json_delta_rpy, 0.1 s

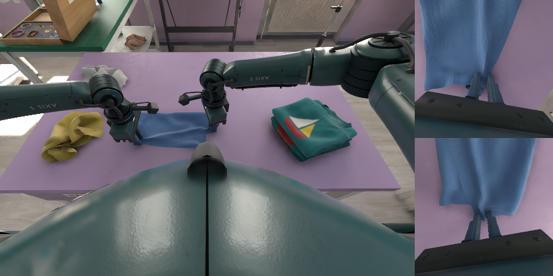R 454 -19 833, 1 -1 -100, 96 28 1, 16. L 400 229 834, 2 0 -100, -100 1 -2, 16. Base. Head 0 57. Camera 98 0 1310, 54 0 -84, 0 -100 0

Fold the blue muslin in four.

{"right": {"rotation": {"roll": 0.1, "pitch": 0.0, "yaw": -0.2}}, "left": {"position": {"x": 0.6, "y": 0.1, "z": 0.1}}}
